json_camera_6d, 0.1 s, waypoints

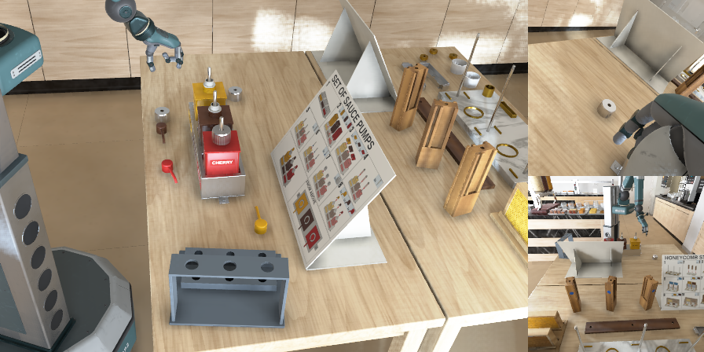R -280 -314 1544, -11 67 73, 93 -18 31, 40, tips 15 9 124, 15 84 125, 6 44 74. Base. Camera 1723, 7 -77 -64
{"arm": {"position": [-0.280, -0.314, 1.544], "rotation": [-0.342, -0.716, 0.609, 0.933, -0.180, 0.312], "gripper": 0.040, "thumb": [0.015, 0.009, 0.124], "index": [0.015, 0.084, 0.125], "middle": [0.006, 0.044, 0.074]}, "base": [0.000, 0.000, 0.000]}

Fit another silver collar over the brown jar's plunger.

{"arm": {"position": [-0.293, -0.248, 1.561], "rotation": [-0.368, -0.675, 0.639, 0.925, -0.194, 0.328], "gripper": 0.040, "thumb": [0.016, 0.009, 0.124], "index": [0.015, 0.085, 0.125], "middle": [0.006, 0.044, 0.074]}, "base": [0.000, 0.000, 0.001]}
